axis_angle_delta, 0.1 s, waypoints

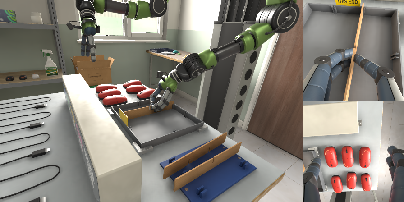R 638 -206 203, 10 0 -99, 3 -100 0, 126, tips 0 -75 146, 12 74 147, -12 74 147. L 459 82 33, 69 17 -71, 11 -99 -12, 0, tips 0 7 144, 12 -7 146, -12 -7 146. Camera 792 585 333, -49 -77 -41, -85 52 4

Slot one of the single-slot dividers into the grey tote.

right position: 0.0 0.1 0.0; rotation: -0.49 -0.87 -0.02 0.1
left position: -0.2 0.1 -0.2; rotation: 0.17 0.98 0.11 0.3; gripper: 0.2; thumb: 0.0 0.4 0.0; index: 0.0 -0.4 0.0; middle: 0.0 -0.3 0.0
